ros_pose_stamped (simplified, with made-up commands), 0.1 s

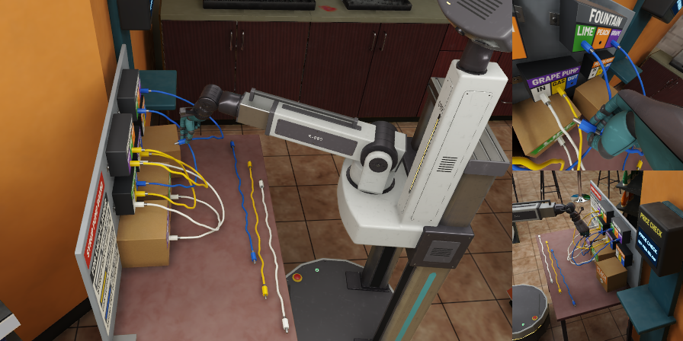R 689 -152 1062, 13 24 -96, 51 -85 -15, 10, tips 16 34 122, 24 61 123, 7 58 124, -8 29 64, -17 31 56. Base. Camera 446 1151 2095, -1 -75 -66, -100 -4 6
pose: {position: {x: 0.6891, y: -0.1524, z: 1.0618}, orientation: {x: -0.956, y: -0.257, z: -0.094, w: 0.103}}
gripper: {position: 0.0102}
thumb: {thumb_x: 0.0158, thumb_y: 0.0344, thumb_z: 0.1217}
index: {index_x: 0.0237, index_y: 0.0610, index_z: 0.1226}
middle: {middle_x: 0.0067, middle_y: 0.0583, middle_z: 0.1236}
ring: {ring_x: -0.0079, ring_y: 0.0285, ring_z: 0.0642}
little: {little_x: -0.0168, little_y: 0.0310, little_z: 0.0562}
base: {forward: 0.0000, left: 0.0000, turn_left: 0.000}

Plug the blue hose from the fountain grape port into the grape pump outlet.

pose: {position: {x: 0.7106, y: -0.1551, z: 1.0431}, orientation: {x: -0.974, y: -0.177, z: -0.109, w: 0.094}}
gripper: {position: 0.0000}
thumb: {thumb_x: 0.0170, thumb_y: 0.0526, thumb_z: 0.1146}
index: {index_x: 0.0224, index_y: 0.0530, index_z: 0.1208}
middle: {middle_x: 0.0058, middle_y: 0.0479, middle_z: 0.1190}
ring: {ring_x: -0.0082, ring_y: 0.0284, ring_z: 0.0633}
little: {little_x: -0.0167, little_y: 0.0311, little_z: 0.0574}
base: {forward: -0.0001, left: 0.0001, turn_left: 0.000}
